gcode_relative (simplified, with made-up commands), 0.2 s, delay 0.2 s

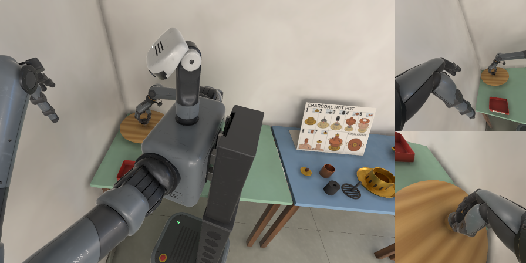R 506 -402 852, -1 -2 -100, 77 63 -2, 26, tips 17 25 124, 25 68 124, 6 67 124, -13 42 57. L 360 150 1381, 0 -33 -94, -77 61 -22, 96, tips 17 13 122, 29 -106 123, 6 -107 125, -18 -107 121. Base. Camera -117 413 1678, 23 -70 -68, -94 -35 5

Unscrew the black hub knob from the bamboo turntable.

T1 G91 G1 X0.8 Y0.3 Z0.2 A0.0 B0.0 C0.0 S11.4
